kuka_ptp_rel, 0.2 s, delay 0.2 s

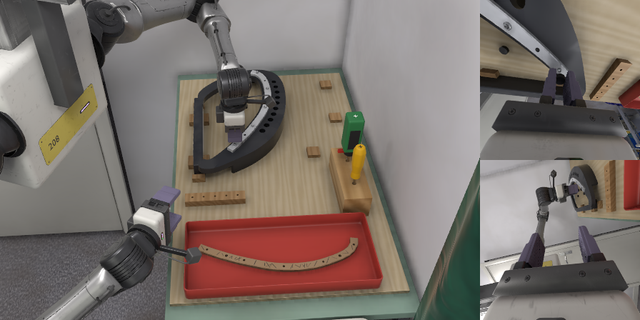R joints 15 44 -34 133 99 -43 43, 344 -69 243, 5 99 -14, -1 -14 -99, 60. L joints 51 73 -76 130 66 -79 80, 343 328 109, 0 0 -100, 37 -93 0, 16. Torso joints 359. Base. Camera 738 -718 1084, -25 68 -69, 95 33 -2

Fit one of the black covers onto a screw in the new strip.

L: PTP_REL {A1 -1.43, A2 -0.47, A3 -0.68, A4 -0.93, A5 -1.70, A6 1.36, A7 0.01}
L: GRIP(0.0)
